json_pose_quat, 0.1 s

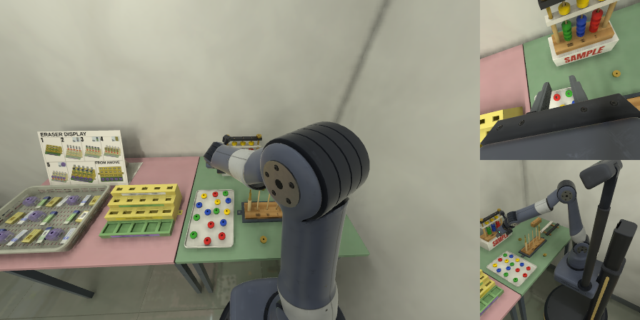R 557 209 209, 64 1 -77, 1 -100 0, 38. Base. Camera 26 151 693, 76 -3 -65, -3 -100 0
{"arm": {"position": [0.557, 0.209, 0.209], "rotation": [0.003, -0.940, -0.002, -0.340], "gripper": 0.038}, "base": [0.000, 0.000, 0.000]}

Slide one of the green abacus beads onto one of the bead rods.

{"arm": {"position": [0.556, 0.209, 0.189]}}
